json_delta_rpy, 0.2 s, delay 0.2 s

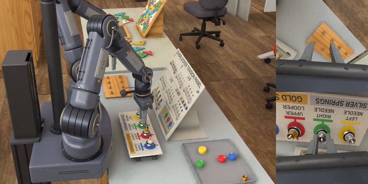R 326 90 933, 3 1 -100, -24 97 0, 18. L 200 420 1041, 0 0 -100, -66 76 0, 39. Base. Camera 118 -1280 1839, 12 87 -49, 99 -12 1

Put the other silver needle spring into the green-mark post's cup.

{"right": {"position": {"x": -0.1, "y": 0.8, "z": -0.5}, "rotation": {"roll": -0.2, "pitch": -0.1, "yaw": 0.0}, "grip": 0.30}, "left": {"position": {"x": -0.4, "y": -0.1, "z": 0.1}}}
